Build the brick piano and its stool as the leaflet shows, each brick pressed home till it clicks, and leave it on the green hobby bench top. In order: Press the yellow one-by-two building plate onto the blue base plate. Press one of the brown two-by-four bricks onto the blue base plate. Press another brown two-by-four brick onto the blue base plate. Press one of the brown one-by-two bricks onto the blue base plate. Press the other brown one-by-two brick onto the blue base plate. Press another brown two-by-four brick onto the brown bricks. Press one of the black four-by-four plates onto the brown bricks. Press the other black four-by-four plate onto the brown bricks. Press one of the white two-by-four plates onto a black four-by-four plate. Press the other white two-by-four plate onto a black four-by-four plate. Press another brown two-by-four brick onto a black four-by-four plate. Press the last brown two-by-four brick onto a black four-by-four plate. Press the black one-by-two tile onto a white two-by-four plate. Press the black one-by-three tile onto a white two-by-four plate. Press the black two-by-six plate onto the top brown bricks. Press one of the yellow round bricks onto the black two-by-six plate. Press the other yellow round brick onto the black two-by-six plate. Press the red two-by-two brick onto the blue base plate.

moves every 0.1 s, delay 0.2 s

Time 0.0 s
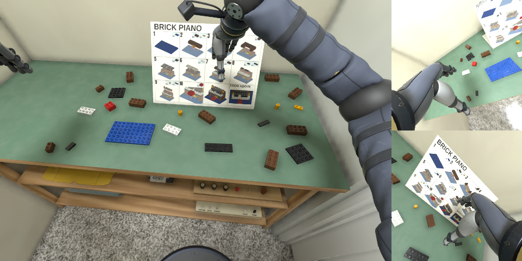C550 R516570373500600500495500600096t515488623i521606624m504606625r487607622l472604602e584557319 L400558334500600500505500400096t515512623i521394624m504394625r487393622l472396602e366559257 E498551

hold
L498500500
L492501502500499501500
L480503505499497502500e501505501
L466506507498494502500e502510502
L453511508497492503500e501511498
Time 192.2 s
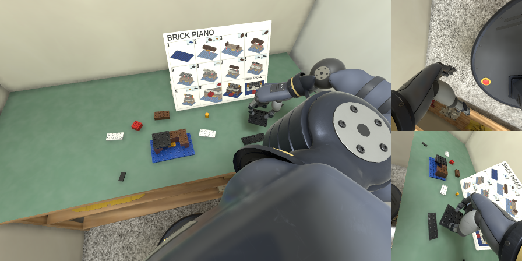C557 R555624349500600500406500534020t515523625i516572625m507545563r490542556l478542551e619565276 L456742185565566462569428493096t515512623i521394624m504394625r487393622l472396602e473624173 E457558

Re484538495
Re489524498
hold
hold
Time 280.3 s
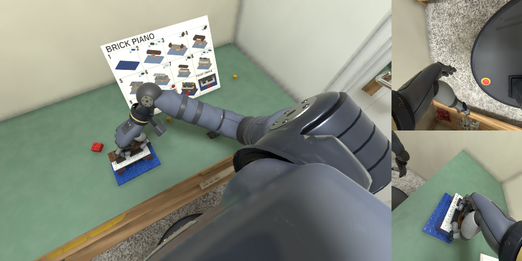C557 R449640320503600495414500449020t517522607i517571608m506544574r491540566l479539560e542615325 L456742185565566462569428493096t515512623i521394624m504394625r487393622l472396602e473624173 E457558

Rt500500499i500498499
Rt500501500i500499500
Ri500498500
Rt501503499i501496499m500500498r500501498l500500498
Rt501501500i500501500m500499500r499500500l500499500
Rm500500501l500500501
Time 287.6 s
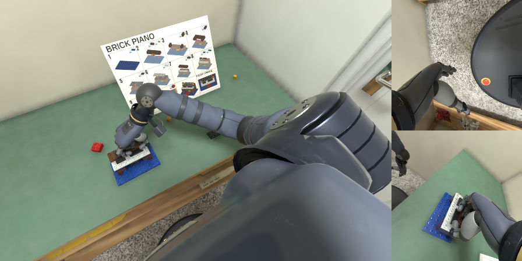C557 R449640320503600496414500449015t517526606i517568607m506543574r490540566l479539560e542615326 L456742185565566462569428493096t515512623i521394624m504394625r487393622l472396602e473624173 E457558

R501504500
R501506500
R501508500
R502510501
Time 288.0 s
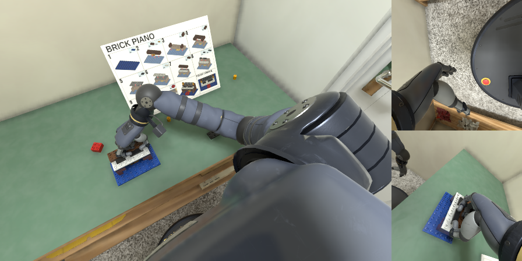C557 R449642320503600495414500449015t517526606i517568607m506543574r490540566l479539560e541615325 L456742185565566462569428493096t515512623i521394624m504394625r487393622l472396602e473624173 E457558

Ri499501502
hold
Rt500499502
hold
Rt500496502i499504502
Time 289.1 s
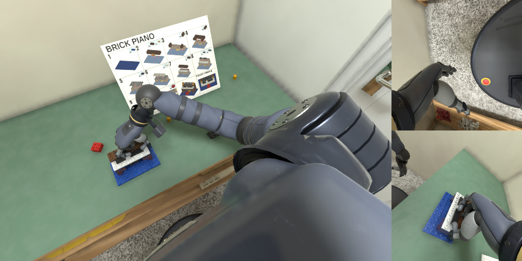C557 R449642320503600495414500449021t517521607i517571608m506543574r490540566l479539560e541615325 L456742185565566462569428493096t515512623i521394624m504394625r487393622l472396602e473624173 E457558

R500498500
R500494500t500501500
R500488500t500502499i500500499
R500484500i500497499e495499502
R500486500
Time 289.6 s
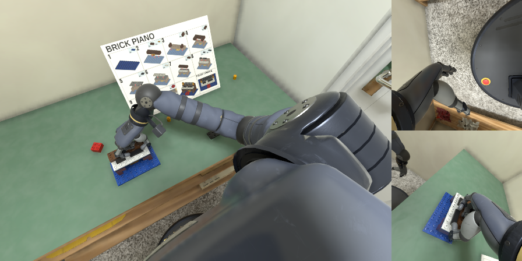C557 R449641320504600495414500449023t517521607i516574609m506543574r490540566l479539560e541615326 L456742185565566462569428493096t515512623i521394624m504394625r487393622l472396602e473624173 E457558

R500491500
R500495501i500499499
hold
R500500500
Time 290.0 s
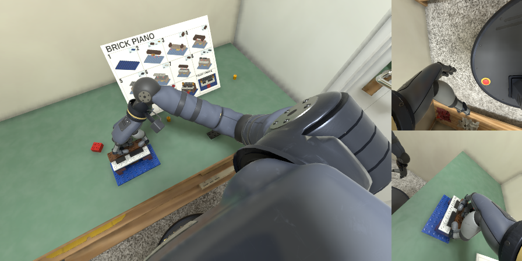C557 R449635320504600495414501449020t517523606i517571608m506543575r490540566l479539560e540614327 L456742185565566462569428493096t515512623i521394624m504394625r487393622l472396602e473624173 E457558

hold
Ri500500501
Rt500498504i499504506
Rt501489513i498514514
Rt500477517i498526515
Rt499470511i500528508
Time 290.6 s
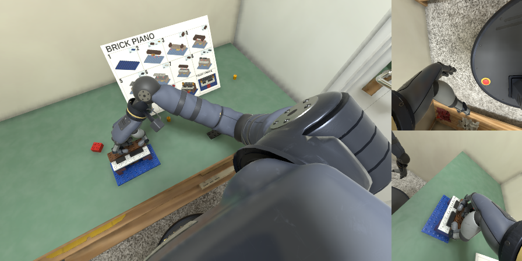C557 R449635320504600495414501449022t517521609i516574612m506543575r490540566l479539560e539614327 L456742185565566462569428493096t515512623i521394624m504394625r487393622l472396602e473624173 E457558

Rt500478503
Rt499490499i501507499
Rt498496499
Ri500501500
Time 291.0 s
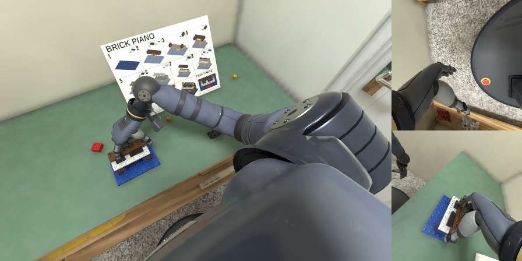C557 R449635320504600495414501449068t517491624i515605624m506543575r490540566l479539560e539614327 L456742185565566462569428493096t515512623i521394624m504394625r487393622l472396602e473624173 E457558

hold
Rt500499500
R501499500t501509501i500496501
R502495501t501517502i500488502
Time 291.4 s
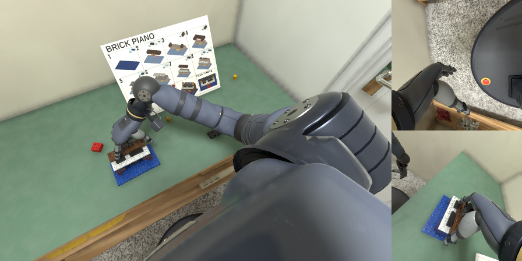C557 R449635320504600495414501449072t515488623i515606624m506543575r490540566l479539560e539614327 L456742185565566462569428493096t515512623i521394624m504394625r487393622l472396602e473624173 E457558

R506492502t500515501i500488501
R517490507501500500500t500512500i500487500
R529491511t500511500i500488500
R540496516501499501500t500506500i500487500
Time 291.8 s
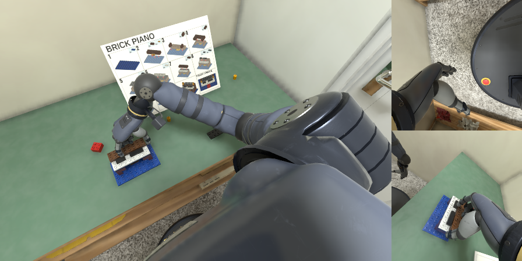C557 R451632321504600495414501449049t515504625i515593625m506543575r490540566l479539560e540614328 L456742185565566462569428493096t515512623i521394624m504394625r487393622l472396602e473624173 E457558

R547500519t500505500i500494500
R550503520t500503500i500495500
R550504520501499500500e550485494
R550504520t500503500e548483491
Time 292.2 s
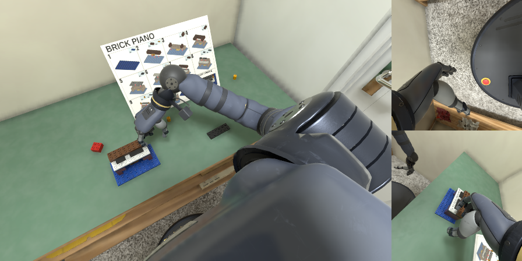C557 R469631328502600497414500448034t515513625i515580625m506543575r490540566l479539560e556610329 L456742185565566462569428493096t515512623i521394624m504394625r487393622l472396602e473624173 E457558

R550505520501499500500i500496500m500500499r500500499e547480490
R550505520i500499500m500500499e545477489
R550505520501500500500m499500500e541477486
R550505520501500501500i500502500m500500501e536479483
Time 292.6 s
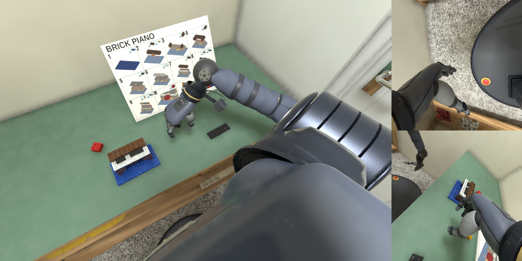C557 R490633337501600498415500447029t515516625i515576625m506543574r490540566l479539560e577602326 L456742185565566462569428493096t515512623i521394624m504394625r487393622l472396602e473624173 E457558

R549506519e530483482
R545508518501499500500e522489483
R539510516
R529514512
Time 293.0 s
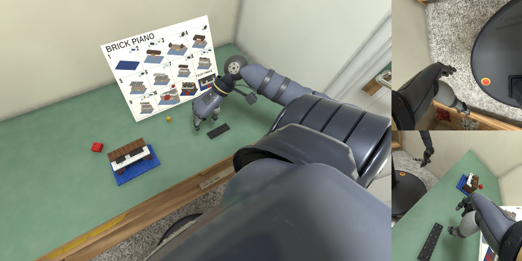C557 R511635346500600500415499447030t515516625i515578625m506543575r490540566l479539560e593593319 L456742185565566462569428493096t515512623i521394624m504394625r487393622l472396602e473624173 E457558

R518516507
R508514503
R502510501
R500505500
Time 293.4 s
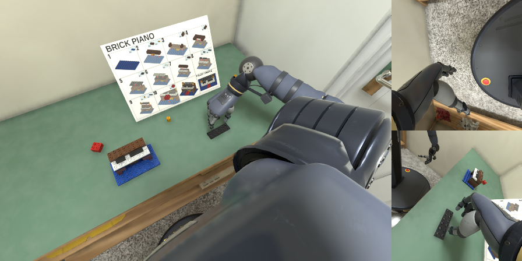C557 R522641351500600500415500447030t515516625i515578625m506543575r490540566l479539560e598592314 L456742185565566462569428493096t515512623i521394624m504394625r487393622l472396602e473624173 E457558

hold
hold
R501503501
R503506502
R503512501
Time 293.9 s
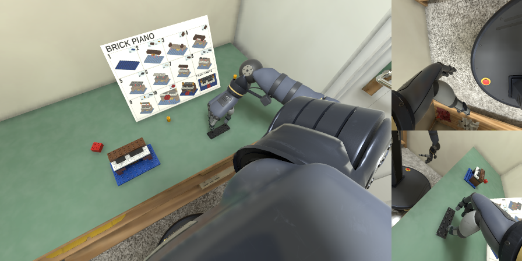C557 R523643351500600500415500447030t515516625i515578625m506543575r490540566l479539560e598593313 L456742185565566462569428493096t515512623i521394624m504394625r487393622l472396602e473624173 E457558

R502516500
R501516500
R500513500
R499508500
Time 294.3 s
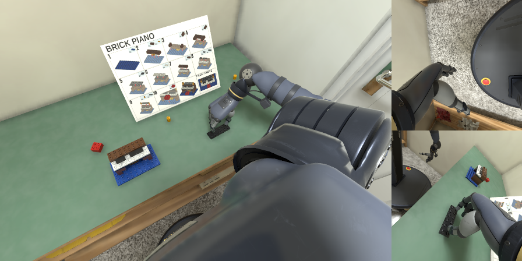C557 R524648351500600500415500447030t515516625i515578625m506543575r490540566l479539560e597594312 L456742185565566462569428493096t515512623i521394624m504394625r487393622l472396602e473624173 E457558

R500504500
hold
hold
Rt500505500i500496500
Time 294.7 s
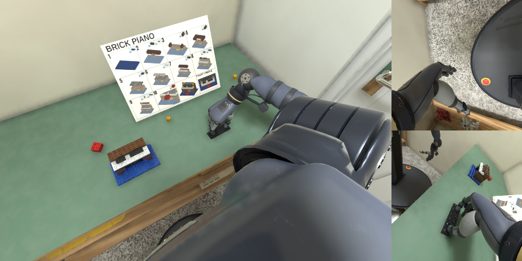C557 R524651351500600500415500447030t515516625i515578625m506543575r490540566l479539560e597595312 L456742185565566462569428493096t515512623i521394624m504394625r487393622l472396602e473624173 E457558

R500501500i500495500
Rt500505500
Rt500505500i500495500
Ri500495500
